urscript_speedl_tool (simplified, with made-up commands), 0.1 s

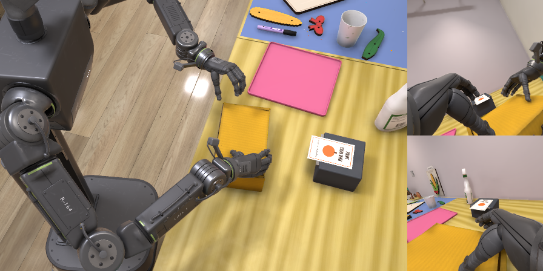R 124 979 617, 12 63 77, 99 -6 -11, 81, tips 8 -8 104, 17 89 104, 3 89 105, -10 90 102, -28 85 87. L 78 918 776, 39 67 -63, -71 66 26, 58, tips 13 11 103, 18 -59 105, 3 -60 105, -10 -61 102, -23 -61 92. Base. Camera 1091, 0 82 57, 100 0 0

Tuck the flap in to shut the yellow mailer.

right: speedl(in_tool([-0.021, -0.036, 0.015, -0.10, -0.02, -0.19]), a=5)
right: rq_move(0)
right: set_thumb([0.000, 0.000, 0.000])
right: set_index([0.000, 0.000, 0.000])
right: set_middle([0.000, 0.000, 0.000])
right: set_ring([0.000, 0.000, 0.000])
right: set_little([0.010, 0.003, 0.000])
left: speedl(in_tool([-0.090, -0.028, 0.003, 0.07, -0.03, 0.41]), a=5)
left: rq_move(97)
left: set_thumb([0.000, -0.011, 0.001])
left: set_index([0.000, 0.000, 0.000])
left: set_middle([0.000, 0.025, -0.001])
left: set_ring([0.000, 0.000, 0.000])
left: set_little([0.000, 0.000, 0.000])
set_base([0.000, 0.000, 0.00])
